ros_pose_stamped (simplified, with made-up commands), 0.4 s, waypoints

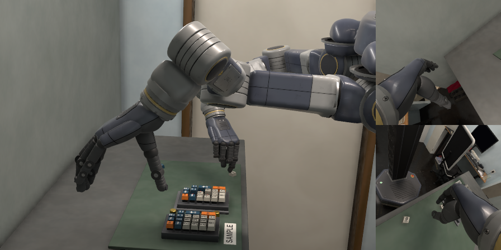R 383 -160 69, 0 0 -100, -51 86 0, 12, tips 15 28 125, 15 65 126, 6 44 74, -10 40 66, -21 39 60. L 523 481 287, 0 0 -100, -100 0 0, 96, tips 15 12 123, 21 -106 124, 4 -106 125, -13 -107 122, -28 -104 102. Base. Camera 344 1189 607, 11 -95 -30, -99 -12 2
right_pose: {position: {x: 0.3830, y: -0.1598, z: 0.0689}, orientation: {x: -0.263, y: 0.965, z: 0.001, w: 0.003}}
right_gripper: {position: 0.0119}
right_thumb: {thumb_x: 0.0149, thumb_y: 0.0277, thumb_z: 0.1247}
right_index: {index_x: 0.0149, index_y: 0.0652, index_z: 0.1256}
right_middle: {middle_x: 0.0064, middle_y: 0.0440, middle_z: 0.0741}
right_ring: {ring_x: -0.0095, ring_y: 0.0401, ring_z: 0.0659}
right_little: {little_x: -0.0213, little_y: 0.0387, little_z: 0.0598}
left_pose: {position: {x: 0.5225, y: 0.4807, z: 0.2871}, orientation: {x: 0.707, y: -0.707, z: -0.001, w: 0.001}}
left_gripper: {position: 0.0960}
left_thumb: {thumb_x: 0.0151, thumb_y: 0.0120, thumb_z: 0.1231}
left_index: {index_x: 0.0211, index_y: -0.1056, index_z: 0.1242}
left_middle: {middle_x: 0.0040, middle_y: -0.1062, middle_z: 0.1253}
left_ring: {ring_x: -0.0125, ring_y: -0.1069, ring_z: 0.1215}
left_little: {little_x: -0.0281, little_y: -0.1044, little_z: 0.1022}
base: {forward: 0.0000, left: 0.0000, turn_left: 0.000}

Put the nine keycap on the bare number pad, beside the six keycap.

right_pose: {position: {x: 0.3681, y: -0.2333, z: 0.0572}, orientation: {x: -0.412, y: 0.911, z: -0.002, w: 0.003}}
right_gripper: {position: 0.0125}
right_thumb: {thumb_x: 0.0155, thumb_y: 0.0277, thumb_z: 0.1248}
right_index: {index_x: 0.0147, index_y: 0.0656, index_z: 0.1256}
right_middle: {middle_x: 0.0064, middle_y: 0.0439, middle_z: 0.0741}
right_ring: {ring_x: -0.0095, ring_y: 0.0401, ring_z: 0.0660}
right_little: {little_x: -0.0211, little_y: 0.0386, little_z: 0.0598}
left_pose: {position: {x: 0.5225, y: 0.4808, z: 0.2874}, orientation: {x: 0.707, y: -0.707, z: -0.001, w: 0.001}}
base: {forward: -0.0001, left: 0.0000, turn_left: 0.000}
